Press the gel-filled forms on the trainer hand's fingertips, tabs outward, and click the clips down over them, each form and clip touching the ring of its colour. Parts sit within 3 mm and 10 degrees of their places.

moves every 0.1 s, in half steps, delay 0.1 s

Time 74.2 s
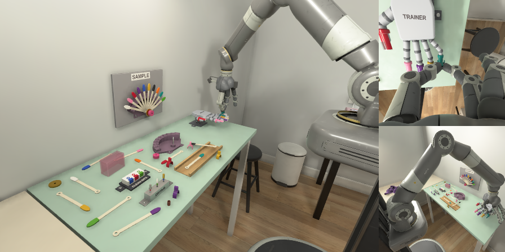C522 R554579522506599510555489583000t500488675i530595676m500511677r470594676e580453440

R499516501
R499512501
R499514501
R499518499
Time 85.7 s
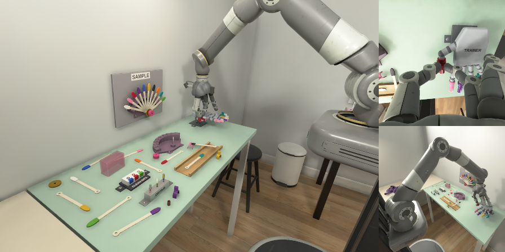C522 R522582503505599510556489582004t500487674i530604673m500514677r470607671e567459429

R500484500m500499499
R501468499i500500499
R498452490500506500500
R494444477500514500500t500497501i500511493m500502500r500508494
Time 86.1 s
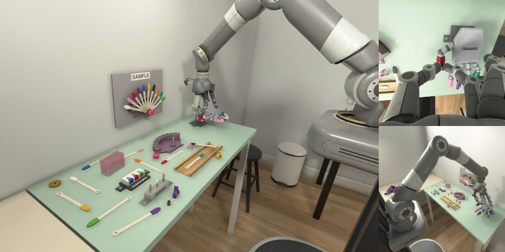C522 R523577503505599510556489582003t500487673i530603672m500513677r470607671e568457428

R486464445499532499500t500496502i500515490m500503501r500511492
R479488413499550499500t500495502i500516489r500509494
R471500389500564497500t500496502i500512491m500502501r500513490
R468500378500574497500i500508494r500509492
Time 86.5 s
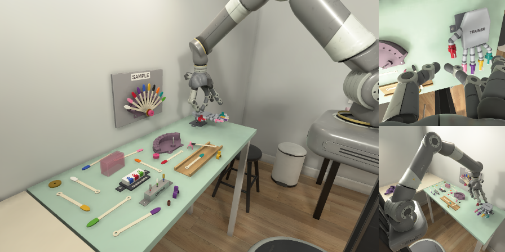C522 R519571488508599507578489562009t500484675i530618662m500516677r470615665e568453419

R468506372499576499500t500498501r500508493
R468516375499576499500
R473536387499568499500i500502498
R477552406500558500500
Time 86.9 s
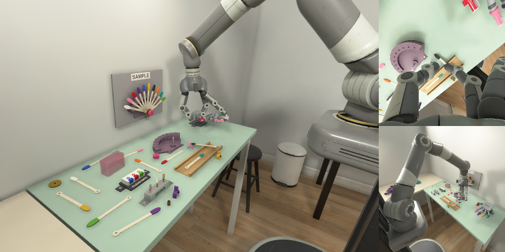C522 R512573460511599501599489508011t500482676i530623659m500516678r470624658e564453401

R485546438499538501500
R494530469497518500500
R497512492i500503497
R499504499500502500500
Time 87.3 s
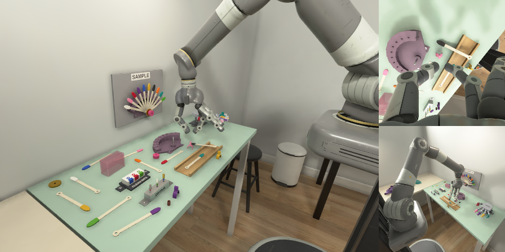C522 R509581448511599498598488484011t500482676i530623659m500516678r470624657e560458392

hold
hold
R501522504500502500500
R502544507500506500500
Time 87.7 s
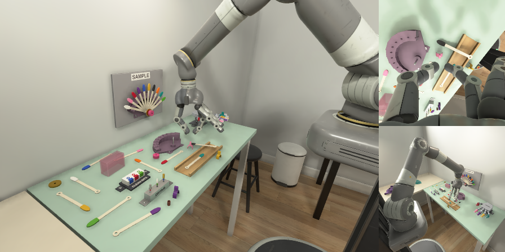C522 R509582448511599498598489483011t500482676i530622659m500516678r470624657e560458392

R502554507500506500500
R500550506
R501536501
R500522500
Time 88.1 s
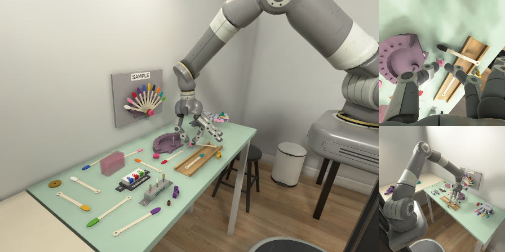C522 R509593449512599498597488480011t500482676i530622659m500516678r470624657e555464394

hold
R501502501
hold
R500500500
Rt500504500i500502498m500497500
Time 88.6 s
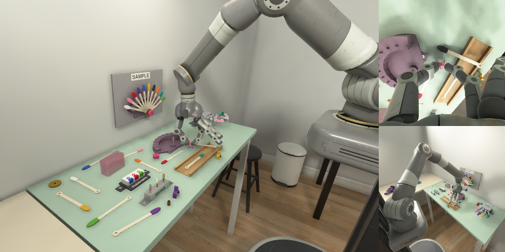C522 R509595449511599498597488480011t500482676i530622659m500516678r470624657e554466394

Rt500505500m500496500
hold
Rt500505500i500503497m500496500
Rt500505500m500496500
Rt500508496i500502498m500487494r500498502
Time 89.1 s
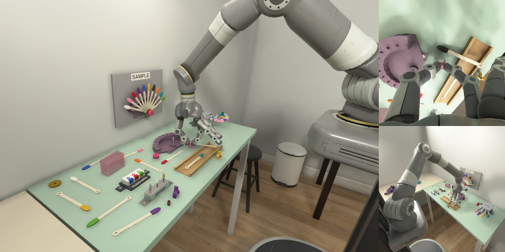C522 R509595449511599498597488480003t500486676i530621660m500513678r470624657e554466394

Rt500517491i500499501m500473485r500493506
Rt500524486i500495504m500463477
R500498500i500492506r500492506
R500488500i500492506r500492506
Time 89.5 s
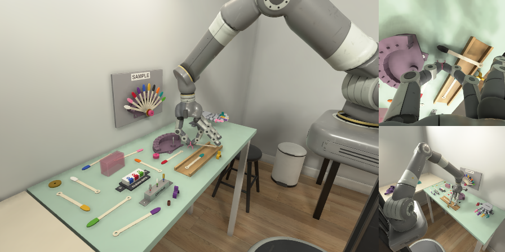C522 R509595449511599498597488480000t500489675i530618663m500511677r470618662e554466394

R501472501i500492506r500492506
R504442504500498500500i500492505r500492505
R510416513500492500500i500495503r500492505
R526408533499476499500m500464478r500492505
